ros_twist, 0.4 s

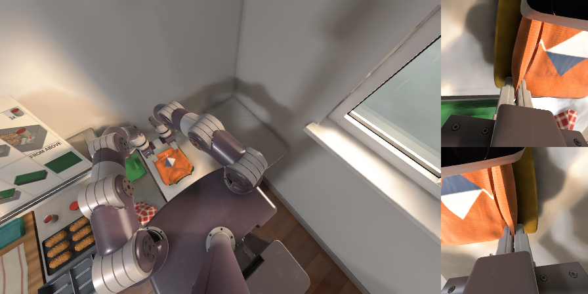R 494 -61 67, -27 0 -96, 96 -1 -27, 7. L 498 74 67, -27 1 -96, -96 1 27, 8. Base. Camera -7 -38 895, 35 -27 -90, -61 -79 0

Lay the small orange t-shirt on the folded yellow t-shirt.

right_twist: {linear: {x: 0.006, y: 0.001, z: 0.001}, angular: {x: 0.01, y: -0.02, z: 0.00}}
right_gripper: {position: 0.026}
left_twist: {linear: {x: 0.004, y: 0.003, z: 0.003}, angular: {x: -0.02, y: -0.01, z: 0.00}}
left_gripper: {position: 0.026}
cmd_vel: {linear: {x: 0.000, y: 0.000}, angular: {z: 0.000}}
